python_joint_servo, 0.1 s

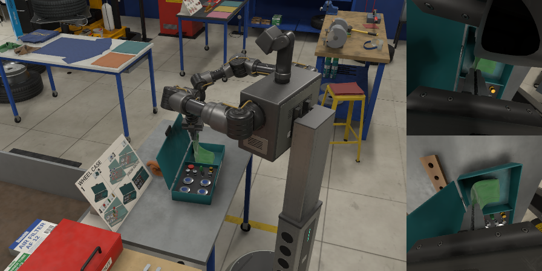R joints 86 5 -114 61 -62 17 30, 593 -75 1013, -9 16 -98, -87 -49 0, 3. L joints 87 0 -114 76 -57 1 106, 556 -9 1014, 8 -15 -98, -87 -49 1, 4. Torso joints 931. Base. Camera -645 1285 2168, 55 -63 -54, -76 -65 -2
right.servo_j([1.509, 0.093, -1.983, 1.068, -1.080, 0.296, 0.523])
right.gripper.move(0.003)
left.servo_j([1.526, 0.004, -1.982, 1.322, -0.991, 0.012, 1.857])
left.gripper.move(0.004)
torso.move(0.931)
base.move(0.000, 0.000, 0.000)

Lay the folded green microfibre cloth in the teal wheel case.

right.servo_j([1.499, 0.083, -1.993, 1.047, -1.078, 0.296, 0.515])
right.gripper.move(0.000)
left.servo_j([1.513, 0.000, -1.989, 1.304, -0.983, 0.010, 1.846])
left.gripper.move(0.001)
